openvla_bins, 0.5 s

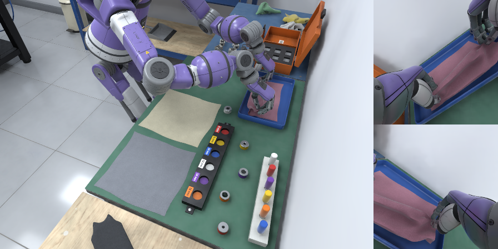R 284 -66 1002, 0 68 73, 92 28 -27, 0, tips 16 42 122, 21 56 125, 4 55 124, -12 52 122. L 322 -194 1149, -13 64 76, -91 -38 17, 0, tips 16 -42 123, 21 -57 125, 4 -57 125, -13 -53 122. Base. Camera 731, 0 -68 -73

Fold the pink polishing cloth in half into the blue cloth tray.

138 141 135 128 128 128 1 128 128 128 128 128 128 128 128 128 128 128 128 128 129 129 128 128 128 0 128 128 128 128 128 128 128 128 128 128 128 128 128 128 128
